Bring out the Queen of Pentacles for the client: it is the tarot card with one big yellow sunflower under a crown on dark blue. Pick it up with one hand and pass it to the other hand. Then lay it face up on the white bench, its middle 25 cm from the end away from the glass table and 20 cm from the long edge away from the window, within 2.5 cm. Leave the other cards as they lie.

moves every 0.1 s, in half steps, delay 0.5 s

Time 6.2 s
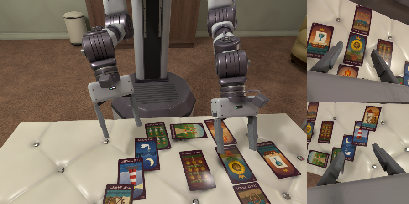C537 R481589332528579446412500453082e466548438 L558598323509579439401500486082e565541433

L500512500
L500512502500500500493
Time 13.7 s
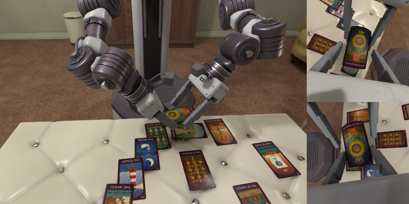C537 R513589345559579519530500405066e460520393 L521586347442579481470500595084e572530419

R411504469501540504500 L532476512e543482503
R415504468501542504500 L520484509e529486501
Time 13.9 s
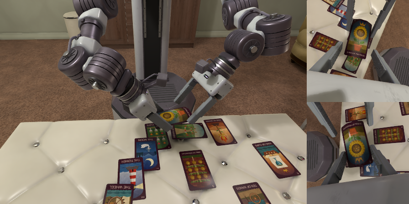C537 R507589343559579516526500403066e457520393 L524583349442579481469500595084e577529420

R423506472501540504500
R422506474501542504500 L501496502
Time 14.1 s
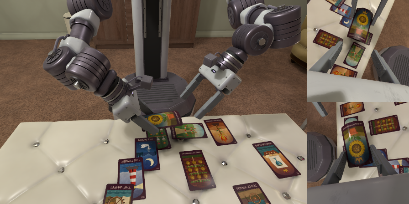C537 R497589339559580510515501401066e452522394 L529580350442579481469500595084e582528421

R424508474501540504500
R426510475501542504500
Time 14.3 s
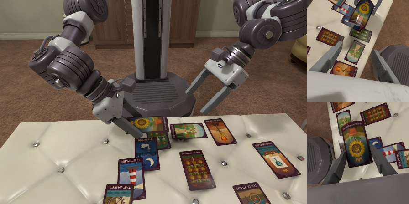C537 R488590336559581502501502400066e449524397 L533577351442579481470500595084e587526421

R428512475500542506500
R431514478502540507500
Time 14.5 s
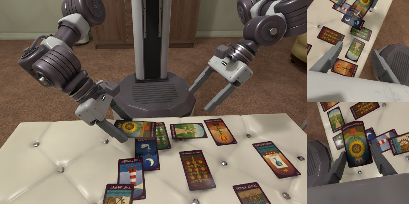C537 R480591333557582494487502401066e446527399 L534576352442579481470500595084e588525421

R431516478501540504500
R429518478501542504500
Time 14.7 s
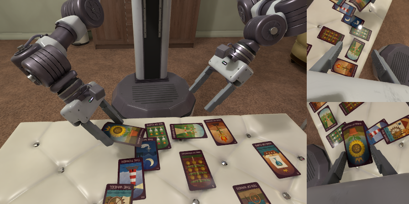C537 R473592330555582487473502404066e444529401 L534576352442579481470500595084e588525421

R431524480500542506500
R437528480500538506500
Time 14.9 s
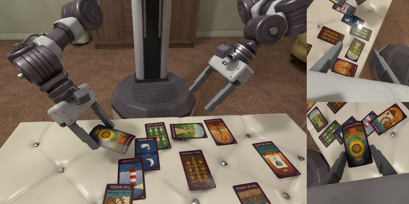C537 R466593328551583479460502409066e443531404 L534576352442579482470500595084e588525421

R444534484501534504500
R457536489501528504500
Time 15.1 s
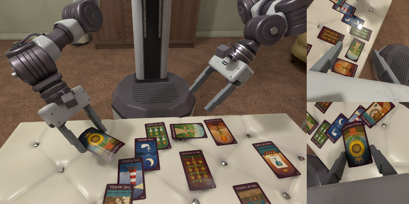C537 R457595325546585472445502417066e442533406 L534576352442579482470500595084e588525421

R468538494499520504500
R482530497500510502500
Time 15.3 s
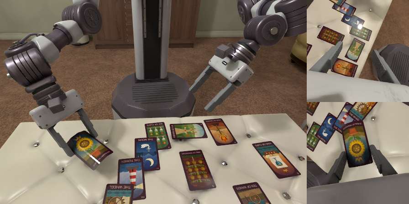C537 R452597323541585468436502423066e440535409 L534576352442579481470500595084e588525421

R492522500
R500510500500502500500
